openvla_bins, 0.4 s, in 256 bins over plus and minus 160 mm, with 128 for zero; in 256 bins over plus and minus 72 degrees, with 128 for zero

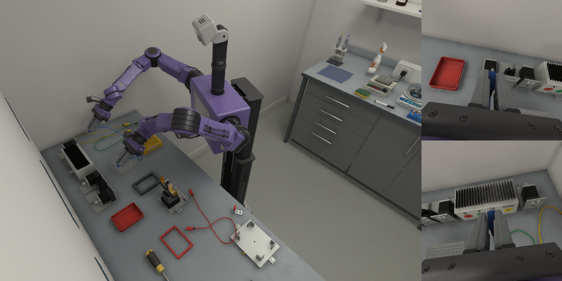R -617 -65 1325, -57 82 9, -67 -53 52, 13. L -406 99 1152, -61 79 -1, -68 -52 52, 13. Base. Camera 1933, 3 -72 -69

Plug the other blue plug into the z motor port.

118 184 171 128 129 129 0 116 186 174 128 128 129 1 128 128 128
